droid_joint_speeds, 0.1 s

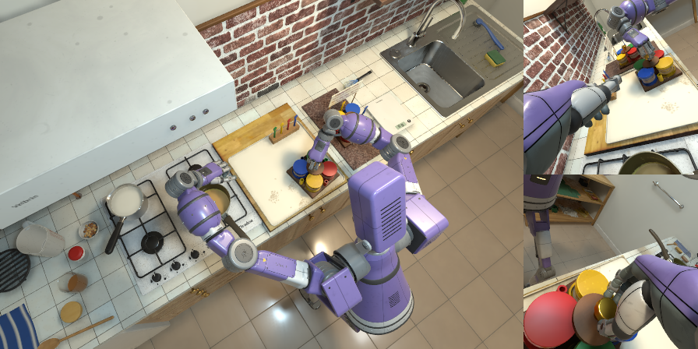R joints 103 37 -64 87 114 -93 -65, 474 -93 147, 0 1 -100, -47 89 1, 31, tips 15 24 125, 24 70 125, 6 69 125, -10 40 66. L joints 148 47 -119 46 -30 91 109, 558 333 299, 0 -10 -100, -31 95 -9, 0, tips 65 -95 80, 23 -80 105, 5 -84 111, -13 -79 106. Torso joints 442. Base. Camera 96 435 1411, 33 -21 -92, -53 -85 1

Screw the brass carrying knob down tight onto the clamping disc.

[-0.07, 0.14, 0.03, 0.21, -0.09, 0.27, 0.39, 0.84, 0.001, 0.061, -0.015, 0.000, -0.034, -0.006, 0.000, -0.030, -0.007, 0.000, -0.002, -0.018, -0.01, 0.00, 0.00, -0.02, 0.00, 0.01, -0.01, 1.00, 0.000, 0.000, 0.000, 0.000, 0.000, 0.000, 0.000, 0.000, 0.000, 0.000, 0.000, 0.000, 0.000, 0.000, 0.000, 0.00]
